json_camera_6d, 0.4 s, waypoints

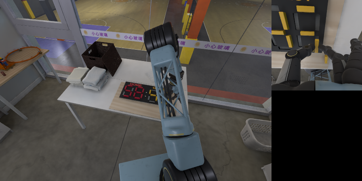R 296 67 1118, 0 69 73, 97 18 -17, 9, tips 0 -17 176, 30 111 167, 0 15 178, -30 111 167. Camera 929, 0 -68 -73
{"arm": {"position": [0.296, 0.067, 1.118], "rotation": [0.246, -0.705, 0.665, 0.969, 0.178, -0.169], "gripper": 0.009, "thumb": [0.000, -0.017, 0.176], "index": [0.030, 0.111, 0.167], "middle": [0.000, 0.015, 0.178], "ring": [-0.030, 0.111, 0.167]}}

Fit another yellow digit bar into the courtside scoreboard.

{"arm": {"position": [0.298, 0.067, 1.123], "rotation": [0.247, -0.710, 0.660, 0.969, 0.180, -0.169], "gripper": 0.000, "thumb": [0.000, -0.015, 0.175], "index": [0.030, 0.112, 0.167], "middle": [0.000, 0.011, 0.176], "ring": [-0.030, 0.112, 0.167]}}
